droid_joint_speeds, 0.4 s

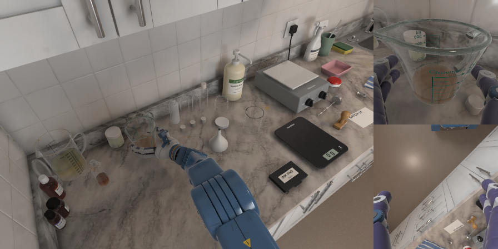R joints 161 0 70 0 -90 -90, 548 -225 1243, 0 0 -100, 0 100 0, 126, tips 0 -75 146, 12 74 147, -12 74 147. L joints 113 38 63 41 48 51, 662 735 968, 43 88 -21, 90 -44 0, 106, tips 0 62 148, 12 -62 148, -12 -62 148. Torso joints 695. Camera 148 428 1606, 68 19 -70, 22 -97 -5

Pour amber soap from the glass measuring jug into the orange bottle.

[0.00, 0.00, 0.00, 0.00, 0.00, 0.00, 0.00, 0.000, 0.000, 0.000, 0.000, 0.000, 0.000, 0.000, 0.000, 0.000, -0.24, -0.04, -0.41, 0.21, -0.22, -0.12, 0.08, 0.000, 0.018, -0.007, 0.000, -0.014, -0.005, 0.000, -0.014, -0.005, 0.000]
